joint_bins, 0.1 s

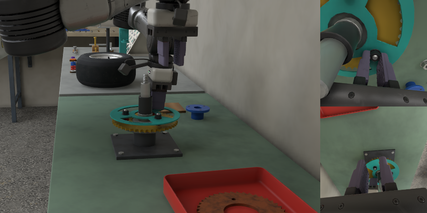R joints 83 58 -71 105 90 -104 -58, 504 -334 271, 0 0 -100, -97 -24 0, 23. L joints 84 3 -98 81 89 -81 -94, 490 -90 108, -7 -1 -100, -13 99 0, 16. Torso joints 373. Base. Camera 419 -1238 418, 7 96 -27, 100 -6 3

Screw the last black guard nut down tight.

128 128 128 128 128 128 128 61 128 128 128 128 128 128 128 79 128 128 128 128
